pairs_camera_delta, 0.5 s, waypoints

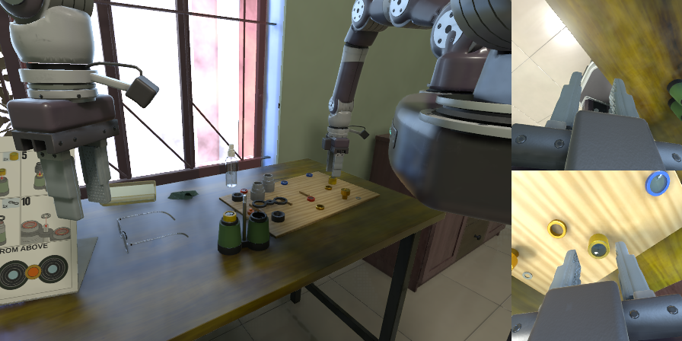R 270 0 1012, -2 95 32, -11 -32 94, 44. L -209 36 355, -2 94 33, 23 -32 92, 36. Base. Camera 382, 3 -94 -33

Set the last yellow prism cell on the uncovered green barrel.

R: position x=+2 y=+22 z=+10 | L: position x=+0 y=+0 z=+0 rotation rx=+0.0 ry=+0.1 rz=+0.0
